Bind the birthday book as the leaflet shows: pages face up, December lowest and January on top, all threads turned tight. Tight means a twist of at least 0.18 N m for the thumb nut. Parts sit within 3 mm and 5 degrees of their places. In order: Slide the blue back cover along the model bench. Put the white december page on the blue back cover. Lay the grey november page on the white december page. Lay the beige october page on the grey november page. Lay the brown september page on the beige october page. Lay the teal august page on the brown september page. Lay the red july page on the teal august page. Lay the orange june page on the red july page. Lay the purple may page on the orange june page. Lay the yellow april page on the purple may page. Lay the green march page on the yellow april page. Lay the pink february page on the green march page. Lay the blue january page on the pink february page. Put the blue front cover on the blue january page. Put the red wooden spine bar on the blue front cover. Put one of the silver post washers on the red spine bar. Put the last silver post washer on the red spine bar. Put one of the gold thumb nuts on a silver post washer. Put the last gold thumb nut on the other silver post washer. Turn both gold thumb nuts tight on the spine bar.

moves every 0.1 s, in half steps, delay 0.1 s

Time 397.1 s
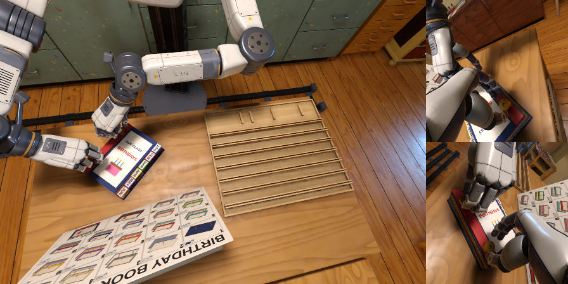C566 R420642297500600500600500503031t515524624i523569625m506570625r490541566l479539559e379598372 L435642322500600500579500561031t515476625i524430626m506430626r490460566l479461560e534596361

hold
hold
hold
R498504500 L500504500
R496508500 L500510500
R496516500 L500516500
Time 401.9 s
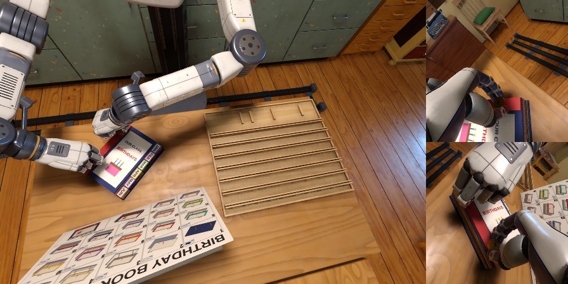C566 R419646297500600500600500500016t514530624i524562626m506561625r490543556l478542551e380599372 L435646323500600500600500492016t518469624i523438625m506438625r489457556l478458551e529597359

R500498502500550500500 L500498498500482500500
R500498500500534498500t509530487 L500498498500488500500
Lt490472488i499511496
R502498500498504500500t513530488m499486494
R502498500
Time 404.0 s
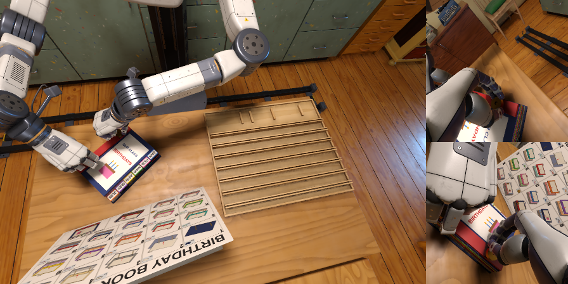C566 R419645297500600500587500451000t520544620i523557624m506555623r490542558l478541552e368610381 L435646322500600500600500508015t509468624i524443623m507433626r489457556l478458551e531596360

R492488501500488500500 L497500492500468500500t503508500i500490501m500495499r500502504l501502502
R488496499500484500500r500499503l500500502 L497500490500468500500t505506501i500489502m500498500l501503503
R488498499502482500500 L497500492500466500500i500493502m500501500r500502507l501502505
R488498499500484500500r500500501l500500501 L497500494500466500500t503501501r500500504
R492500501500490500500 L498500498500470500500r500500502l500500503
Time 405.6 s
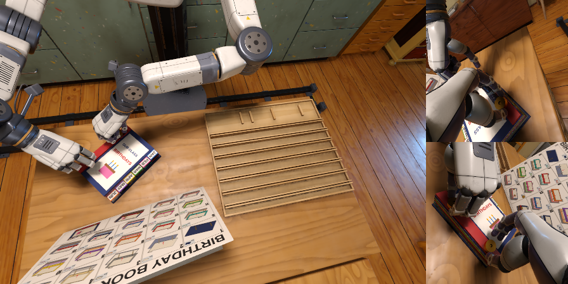C566 R415643297500600500594500465031t515523624i524570625m506570625r490540566l479539559e368607379 L434646320500600500586500551020t515473625i524437626m507438626r490460566l479461560e533595360

R500516500 Lt502485496i499505498m499508497r500500497l500500498
R500510500 Ll501500497
Lr500500497
Lt502484496i499505499m500508497r500500497l501499497
Lt503483495i499506498m500509496
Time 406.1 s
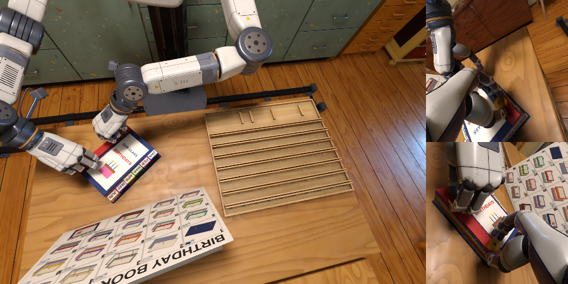C566 R415646297500600500594500465031t515523624i524570625m506570625r490540566l479539559e369608380 L434646320500600500586500551018t514471624i524438625m506439626r490460563l479461557e533595360

Lt503481494i499507498r500500497l500500498
Rt500506500i500495500m500494500 Lr500499497l500500498
Rt500512500i500489500m500488500 Lm500510496l500500498
R500500500500502500500t500512500i500489500m500488500 Lr500499497l500499498
Rt500503499i499500500m500500499
R500502500500504500500t502517493i498496497m500495495r500500498l500500498
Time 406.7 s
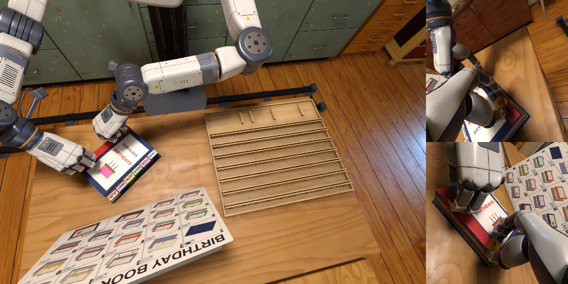C566 R415646297500600500594500465019t515528625i524563626m506562627r490540566l479539559e369608380 L434646320500600500586500551017t514471624i524438625m507439626r490459558l479460553e533595360

Rt503531486i498489495m500489492r500500497 Lr500499499l500499499
R500498500500504500500t504536483i498485494m499485492r500500497l501500497
R502498500500514500500t504534485i498485494r500500497
R502498500498526500500t505535484i497483493m499482492r500500497l501501498 Lr500498499
R502496498498540500500i497483494r500500497l501501498
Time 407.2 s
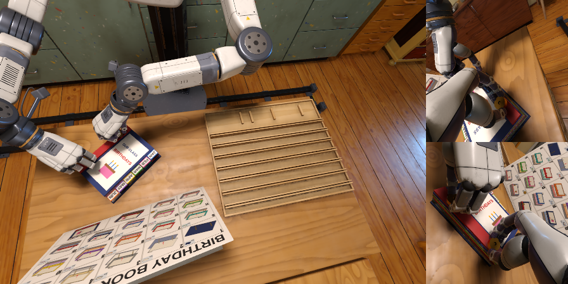C566 R415647297500600501591500460016t514531623i524563624m505563624r490540563l479539556e368609381 L434646320501600500586500551017t514471624i524438625m507439626r490458556l478459551e533595360

R500496498500546500500r500500497l500500498
R500498498500534500500l500500498
Ri498485494r500501497l500500498
R500498496498504500500
Rt510535483l500501498
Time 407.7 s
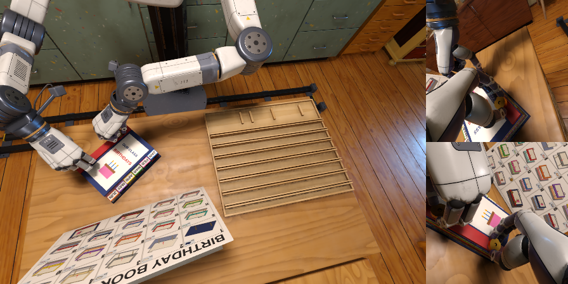C566 R415647297500600501577501436016t511531623i524561624m506563625r490540559l479540553e365613384 L434646320500600500586500551017t514471624i524438625m507439626r490457556l478459551e533595360

hold
R500498498500508500500r500501499
R500498498500520500500
R500498498500532500500
R500496498500536500500t511535484i496485494r499501499l500501499
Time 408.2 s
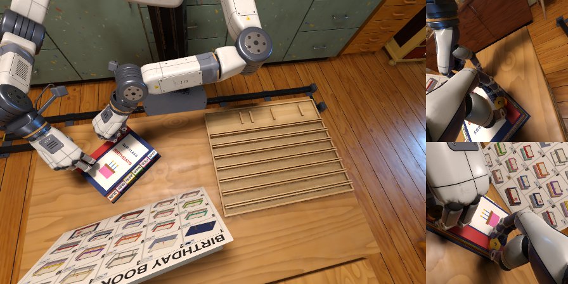C566 R415647297500600500573500432014t511532623i525561624m506562624r490542557l478541551e364614385 L434646320500600500586500551017t514471624i524438625m507439626r490457556l478459551e533595360

R500496498498530500500 Lt504482494m499510495l500499500
Rt514535483
hold
R498496496500502500500
Rt516535483r500501500
R500500500500500500500
Rt517535483
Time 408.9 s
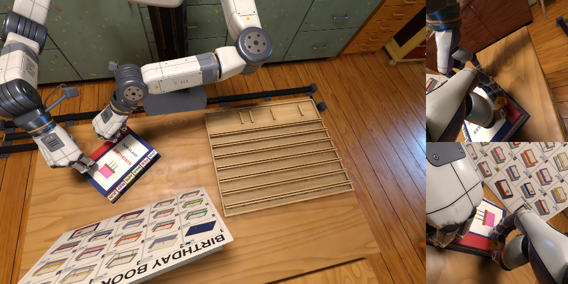C566 R415647298500600500559500419014t509532623i525560624m506562625r490543556l478542550e364616387 L434646320500600500586500551017t515470624i524438625m507439625r490457556l478458551e533595360

hold
hold
R498498498500498500500t514531486i497487495m500484493 Lt503484496m499509497
R498496496500494500500t506514496i498495498m500493497 Lt501493498i499503499m500504498
R498496496500488500500t499500500i500501500m500501500 Lt500501500i500499500m500499500
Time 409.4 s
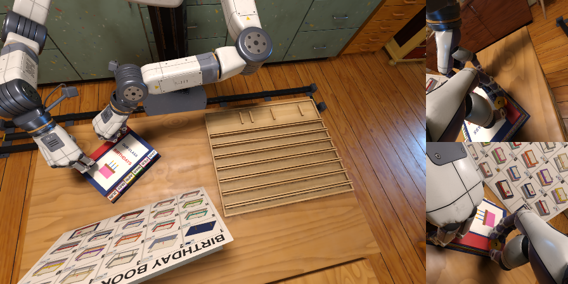C566 R415647298500600500560500420014t512532623i525560624m506563625r490543556l478542550e364615387 L434646320500600500586500551017t515471624i524438625m506439625r490457556l478458551e533595360

R498496496500482500500t499498500i500503500m499503500 Lt500503500i500497500m500497500
R498496498500478500500t499496500i500504500m500504500 L500498502t500504500i500495500m500496500
R498496498500476500500t501486500i501515501m500514500r500498503l500498503 L500496500t501514500i500486500m500484500r500502504l501502502
R500490500500484500500t503484500i500518500m500512500r500499503l500499503 L500488498t501511500m500483499r500501503l500501503
R500478500t503490500i499511500r500498506l501498506 L500476500m500489499r500502507l501502505
